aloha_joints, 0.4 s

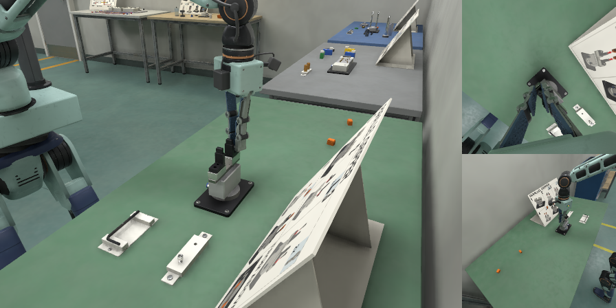R joints -22 48 3 67 -3 66 -46, 597 252 122, -1 -1 -100, 95 -32 0, 15. Torso joints 385. Base. Camera 995 -299 455, -53 70 -48, 80 60 0
[-0.389, 0.836, 0.057, 1.164, -0.051, 1.150, -0.802, 0.11, 0.385, 0.000, 0.000, 0.000]

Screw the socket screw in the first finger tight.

[-0.274, 0.826, 0.261, 1.209, -0.212, 1.136, -1.604, 0.11, 0.385, 0.000, 0.000, 0.000]
